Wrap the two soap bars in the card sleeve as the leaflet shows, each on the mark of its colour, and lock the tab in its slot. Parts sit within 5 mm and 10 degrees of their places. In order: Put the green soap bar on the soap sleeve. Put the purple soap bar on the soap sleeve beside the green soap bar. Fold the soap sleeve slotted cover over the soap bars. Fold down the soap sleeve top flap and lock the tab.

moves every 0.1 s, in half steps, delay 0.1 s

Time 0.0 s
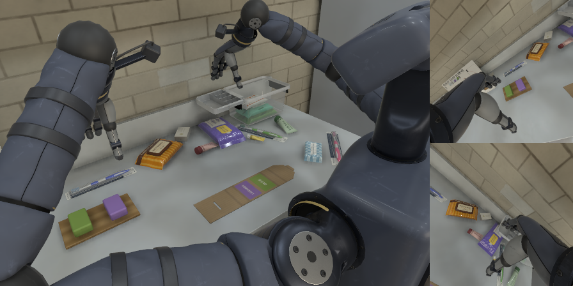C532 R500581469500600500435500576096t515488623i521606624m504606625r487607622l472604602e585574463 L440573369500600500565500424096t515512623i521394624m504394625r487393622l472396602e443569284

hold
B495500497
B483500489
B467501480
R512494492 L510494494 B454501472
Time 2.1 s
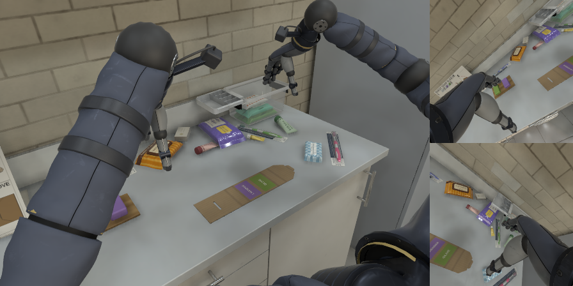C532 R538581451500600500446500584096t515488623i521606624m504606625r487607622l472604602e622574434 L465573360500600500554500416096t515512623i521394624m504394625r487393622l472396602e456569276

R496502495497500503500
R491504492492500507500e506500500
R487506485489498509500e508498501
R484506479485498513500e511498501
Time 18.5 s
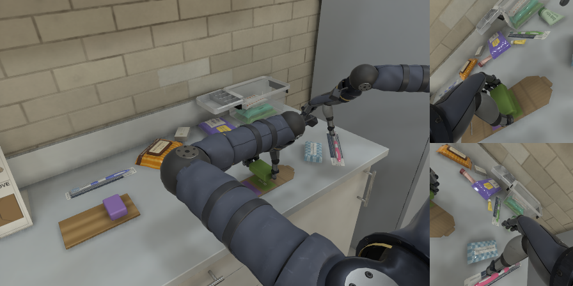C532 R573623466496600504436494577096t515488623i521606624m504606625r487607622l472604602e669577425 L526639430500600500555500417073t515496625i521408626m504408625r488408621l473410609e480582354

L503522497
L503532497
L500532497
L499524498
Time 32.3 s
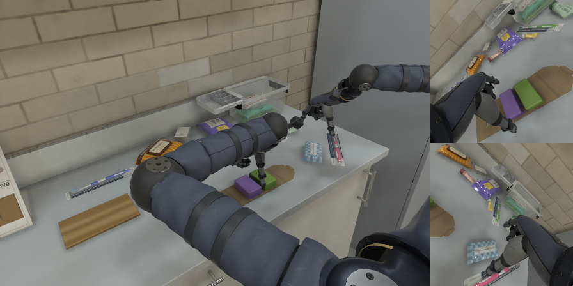C532 R573623466496600504436494577072t515488623i515605624m506544580r490540571l479538571e669577425 L514635421500600500555500416072t515512623i515394624m506457574r490460567l478461560e469580343

Rr500500498l501500498
Rt500501500i500498501r500500496l501500496 Lt500498501i500501500
R493504495t500509502i500485502 L488502492t500485502i500509502
R483512486500502500500t500512501i500483499 L472504480500498500500t500483500i500512502
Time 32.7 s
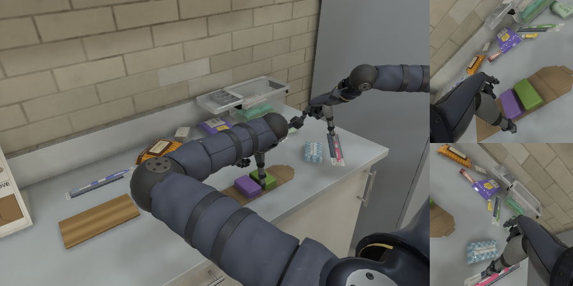C532 R573623466496600504436494577071t515488623i515605624m506543575r490540568l479539562e669577425 L514635421500600500555500416072t515512623i515395624m506457574r490460567l478461560e469580343

R474518480t500514499i500487496 L459506472t500487498i500515496
R473518478499502498500t500511495i500490486 L455508467t500492493i500512493
R476520479499504498500t500511489i501489484 L457508469501500502500t501490487i500512485e473502457
R477520480t500512484 L458506470t501490485i501510486e477500459
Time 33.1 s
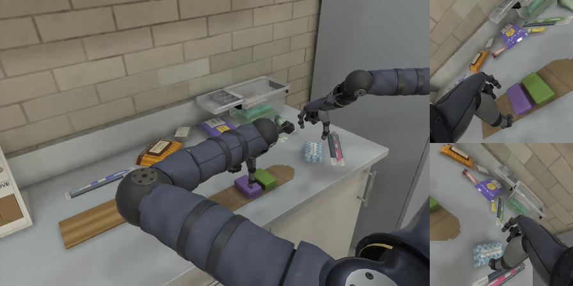C532 R569627462497600504437495578045t515504623i515585620m506543575r490540566l479539560e666578427 L506636416500600500555500417044t515494622i515413621m506457574r490460567l478461560e464582336

R476520481500502500500t500506490 L458506470501498502500t500496491i500503492e477502456
R476520481499502498500t500505492i500499499 L458508470t500497496i500501498e478502453
R474518480499502498500t499501501i500497500m500500499 L458506470t500494499i500504500m500500499r500499498l501500499
R476518479500502500500t500506500i501493499m500500497r500501498l500500498 L458506470t500497498i500503498m501500500r500500499l501500500
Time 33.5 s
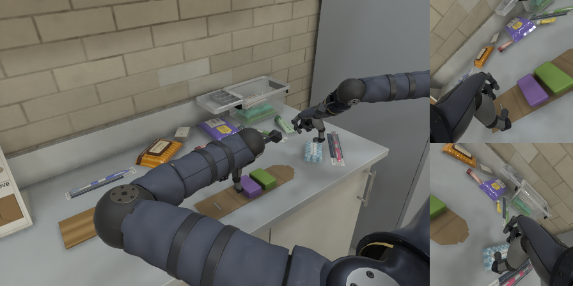C532 R564631458498600503439496579030t516515609i516577607m506543575r490540566l479539560e660577429 L497637410499600501556502417032t516485608i516421609m506457574r490460567l478461560e459582326

R477518480500504500500t500501499i500499500m500500499r500501500l500500499 L458506470500498500500t500495499i501505498m500500499r500500499l500500499
R476520481i500503500m500500501r500500501l500500501 L458506470t501488496i502512495m500500497r500500497l500500497
R476520481499502498500l500500501 L457506469t500502500i500499500m499500500r500500501l500501500
R474518480499502498500 L457508469t500505500i499495501m500500501l500500501
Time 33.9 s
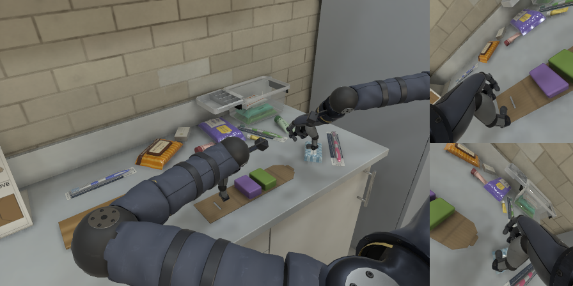C532 R558635454498600503440496580026t516518607i516574607m506543573r490541566l479539559e655578431 L488639403499600501557502418020t516478606i517429606m506456573r490460565l479460558e455583316

R477518480500502500500e474496507 L461508473501500502500m500500502r500500502
R481520485500502500500 L466510476501498502500l500500501
R485522489500502500500 L473514481e495500470
R489526491 L480518486
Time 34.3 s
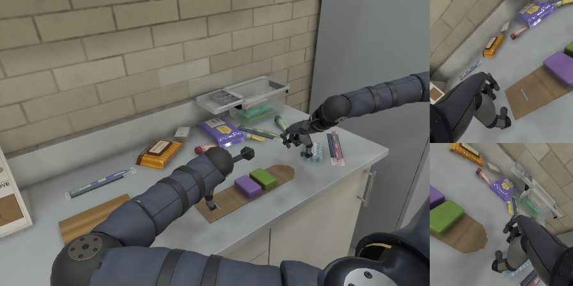C532 R553639450499600503442497581028t516517607i516576607m506543574r490540566l479539560e649578433 L479641397499600502557502418027t516482606i516424607m506457574r490460566l478461559e453586306

R492528494 L488522492
R497528497 L495526494
R500528500 L497528497
R500528500 L500530500
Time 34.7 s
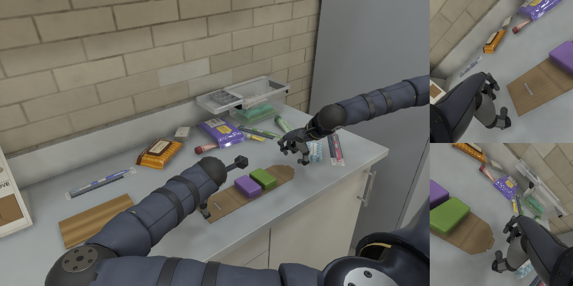C532 R551645448499600503442497581028t516517607i516576607m506543574r490540566l479539560e646581434 L476645395499600502558502418027t516482606i516424607m506457574r490460566l478461560e452587303

R500522500 L500522500
hold
L500500500
hold
